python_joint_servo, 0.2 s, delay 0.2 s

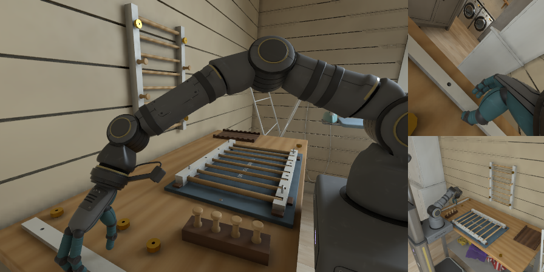R joints -2 61 36 71 6 41 -75, 509 309 28, 0 0 -100, 1 100 0, 41, tips 13 12 105, 18 66 105, 4 66 105. Torso joints 575. Base. Camera 216 474 309, 45 -86 -24, -89 -46 0
arm.servo_j([-0.032, 1.057, 0.633, 1.246, 0.097, 0.710, -1.316])
arm.gripper.move(0.041)
arm.move_thumb(0.013, 0.012, 0.105)
arm.move_index(0.018, 0.066, 0.105)
arm.move_middle(0.004, 0.066, 0.105)
torso.move(0.575)
base.move(0.000, 0.000, 0.000)

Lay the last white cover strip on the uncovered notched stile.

arm.servo_j([-0.034, 1.090, 0.630, 1.239, 0.093, 0.689, -1.332])
arm.move_thumb(0.013, 0.013, 0.104)
